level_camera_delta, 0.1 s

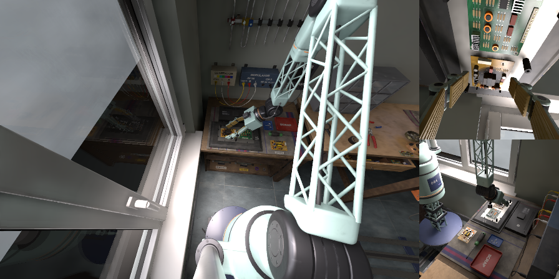R 142 819 599, -64 76 6, -10 0 -100, 92. Camera 882, 0 84 54, 100 0 0

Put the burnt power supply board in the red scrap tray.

R500499500500500499500
